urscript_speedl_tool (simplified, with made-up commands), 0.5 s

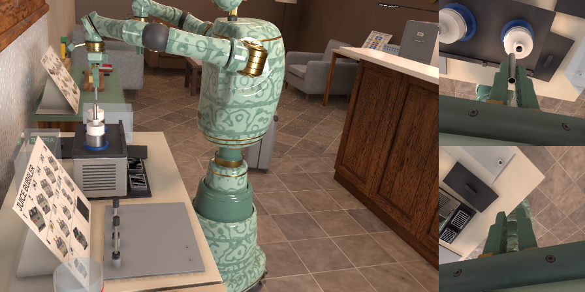R -335 331 1847, 0 100 0, 34 0 94, 14. L -418 390 1432, 2 100 0, -27 1 96, 11. Base. Camera 762, 4 38 92, 99 -10 0

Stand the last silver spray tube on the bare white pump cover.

right: speedl(in_tool([0.000, 0.000, 0.000, 0.00, 0.00, 0.00]), a=5)
right: rq_move(223)
left: speedl(in_tool([0.007, 0.022, 0.028, -0.01, 0.00, 0.00]), a=5)
left: rq_move(254)
set_base([0.000, 0.000, 0.000])
